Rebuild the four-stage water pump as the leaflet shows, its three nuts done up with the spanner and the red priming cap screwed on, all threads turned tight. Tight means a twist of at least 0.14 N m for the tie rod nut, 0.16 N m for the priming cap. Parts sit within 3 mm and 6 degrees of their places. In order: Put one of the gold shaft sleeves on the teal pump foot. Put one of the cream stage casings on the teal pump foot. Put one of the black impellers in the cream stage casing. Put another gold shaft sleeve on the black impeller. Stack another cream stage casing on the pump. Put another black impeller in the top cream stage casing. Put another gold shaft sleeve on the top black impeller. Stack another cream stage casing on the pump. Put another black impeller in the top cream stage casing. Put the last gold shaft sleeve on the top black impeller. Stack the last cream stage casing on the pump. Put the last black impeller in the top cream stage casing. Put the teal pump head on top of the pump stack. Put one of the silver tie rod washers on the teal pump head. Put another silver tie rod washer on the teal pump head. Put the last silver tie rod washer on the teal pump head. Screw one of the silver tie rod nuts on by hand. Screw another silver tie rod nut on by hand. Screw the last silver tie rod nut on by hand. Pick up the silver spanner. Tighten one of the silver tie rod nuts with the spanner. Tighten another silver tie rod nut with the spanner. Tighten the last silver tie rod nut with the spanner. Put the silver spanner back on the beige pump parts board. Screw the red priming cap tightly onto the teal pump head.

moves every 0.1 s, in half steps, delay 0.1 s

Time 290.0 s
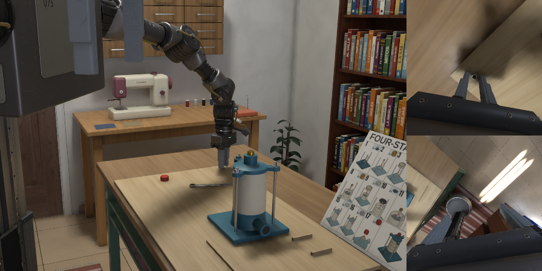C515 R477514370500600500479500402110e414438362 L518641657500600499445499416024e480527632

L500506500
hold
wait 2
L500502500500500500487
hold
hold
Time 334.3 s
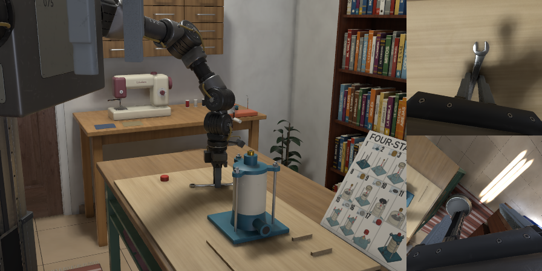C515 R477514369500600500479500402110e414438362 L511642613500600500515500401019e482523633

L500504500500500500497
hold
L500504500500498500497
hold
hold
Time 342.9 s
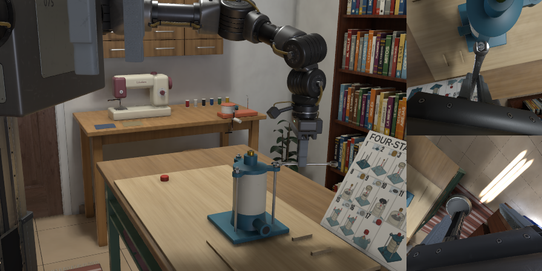C515 R477514370500600500479500402110e414438362 L564596533500600500506500600014e521505570

L496502476498540500500e502480484
L494502476500540500500
L492500476500540500500
L490500476500542500500
L488500478500540500500
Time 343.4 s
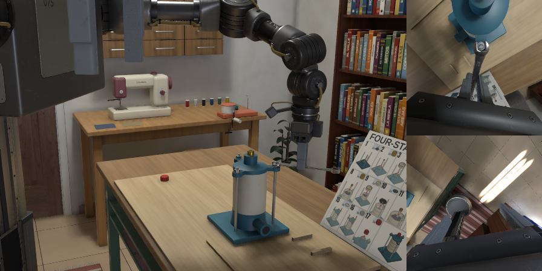C515 R477514370500600500479500402110e414438362 L563596527500600500540500592014e522502565

L488502480500538500500
L490502486500524500500
hold
L498502498498502502500
hold
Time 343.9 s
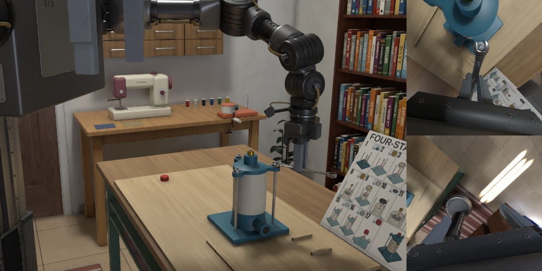C515 R477514370500600500479500402110e414438362 L561596524501600500559499581014e522501563

hold
hold
L492500492500514500500
L488500486500530500500
L482500482500540500500
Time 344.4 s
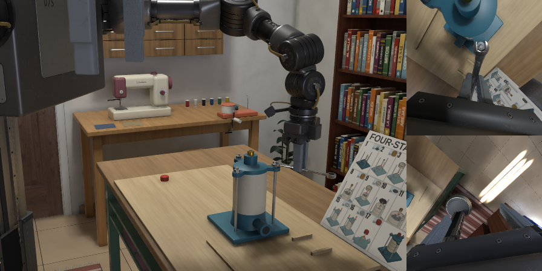C515 R477514370500600500479500402110e414438362 L561596523500600500564500577014e522501563

L482500482500538500500
L486502488500526500500
hold
hold
hold
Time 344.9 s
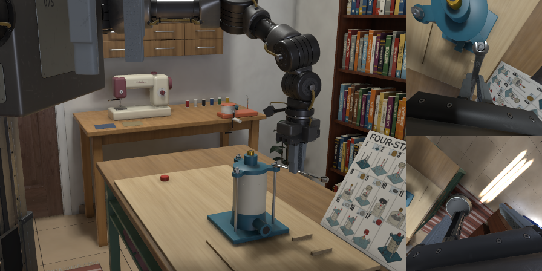C515 R477514370500600500479500402110e414438362 L558596521501600500579499562014e522499562

L490500492500516502500
L482500488500532500500
L476500486500542500500e498478494
L476500488500538500500e498480494
L482500492500526502500e500482500
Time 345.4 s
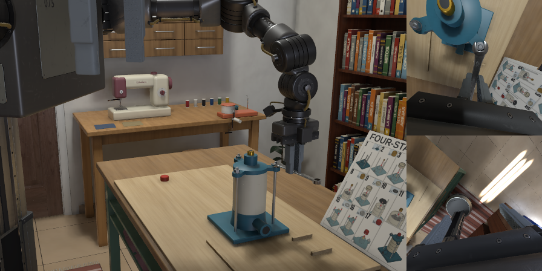C515 R477514370500600500479500402110e414439363 L555596519501600500591499542014e522497561

hold
hold
hold
hold
L486502494500516502500
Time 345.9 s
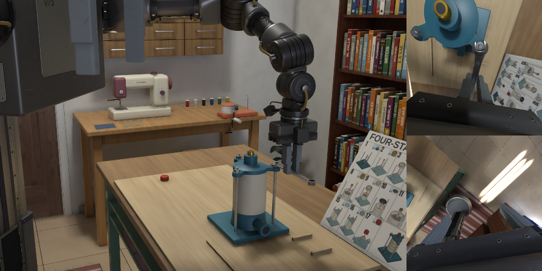C515 R477514370500600500479500402110e414438362 L554596518501600500593499538014e522497561

L478502492500532500500
L472500492500542500500
L472500494500540502500
L478500496500528502500
hold
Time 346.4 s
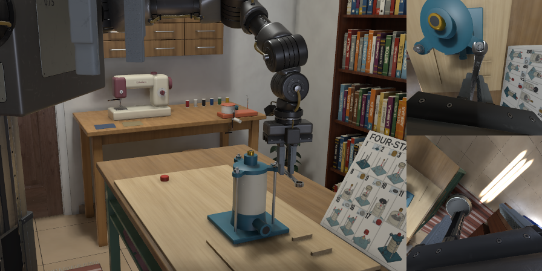C515 R477514370500600500479500402110e414438362 L550596517501600500599499512014e522495561

hold
hold
L498500498500494502500
L502500496500488502500
L508500486498488502500
L514498474498490500500
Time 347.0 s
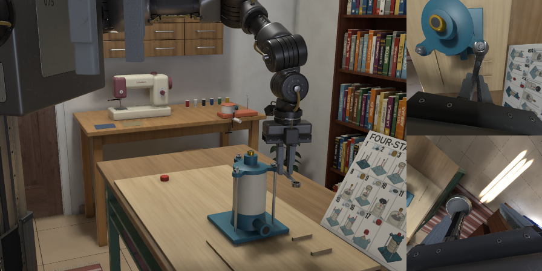C515 R477514370500600500479500402110e414438362 L550596517500600500599500514014e522495561

L517488464
L510480470
L496472474500496500500
L480474478500494500500
L458484475500492500500e496472494
